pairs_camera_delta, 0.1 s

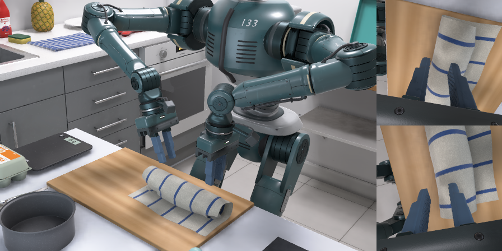R -57 81 1282, 26 95 15, -66 29 -70, 26. L 64 128 1183, -7 90 42, -66 27 -70, 26. Base. Camera 692, 3 -92 -40

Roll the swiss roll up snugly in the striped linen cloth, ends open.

R: position x=+7 y=-1 z=+8 rotation rx=+0.1 ry=+0.1 rz=-0.2 grip=-1 | L: position x=+7 y=+0 z=+9 rotation rx=+0.1 ry=+0.0 rz=-0.1 grip=-1 | base forward=+0 left=+0 turn_left=+0.0
